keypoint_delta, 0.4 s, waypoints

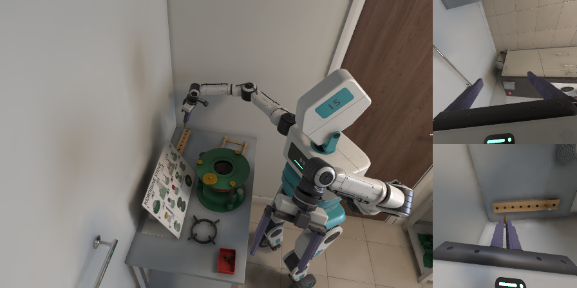R -143 1243 1425, -23 97 11, -41 0 -91, 8. L 192 780 348, -31 83 -47, 95 24 -20, 128. Base. Camera 1398, 3 71 70, 100 -4 0

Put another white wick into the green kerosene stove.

R519409475486500472506500483 L500500500 B500500500
